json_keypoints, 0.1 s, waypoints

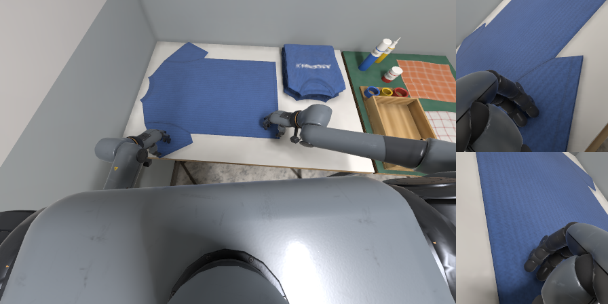R 438 -226 17, 0 0 -100, 74 67 0, 43, tips 17 16 123, 26 76 124, 6 76 124, -15 77 121. L 384 268 18, 1 0 -100, -92 39 -1, 49, tips 17 -14 123, 27 -80 124, 6 -80 125, -16 -80 121. Base. Head -3 69. Camera 105 -3 630, 36 -2 -93, -6 -100 0
{"right": {"points": [438.2, -225.5, 137.1, 414.9, -247.0, 17.1, 461.8, -204.8, 17.1], "thumb": [16.8, 16.4, 123.4], "index": [26.2, 76.0, 124.5], "middle": [5.6, 76.2, 124.1], "ring": [-15.3, 77.3, 121.1]}, "left": {"points": [383.1, 268.3, 137.6, 352.1, 281.3, 17.3, 415.8, 254.1, 17.9], "thumb": [16.8, -13.8, 123.3], "index": [26.5, -79.5, 124.5], "middle": [5.6, -79.5, 124.5], "ring": [-15.5, -79.6, 121.0]}, "base": [0.0, 0.0, 0.000], "head": [-0.057, 1.199]}

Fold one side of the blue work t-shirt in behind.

{"right": {"points": [438.0, -225.7, 133.2, 414.1, -247.6, 13.4, 461.5, -205.6, 13.0], "thumb": [16.9, 16.8, 123.3], "index": [26.3, 77.5, 124.4], "middle": [5.6, 76.9, 124.4], "ring": [-15.5, 77.2, 121.0]}, "left": {"points": [383.5, 269.3, 135.5, 352.2, 281.3, 15.2, 415.9, 254.1, 15.8], "thumb": [16.9, -15.2, 123.5], "index": [26.5, -78.8, 124.5], "middle": [5.6, -79.6, 124.6], "ring": [-15.7, -79.9, 121.0]}, "base": [0.0, 0.0, 0.001]}
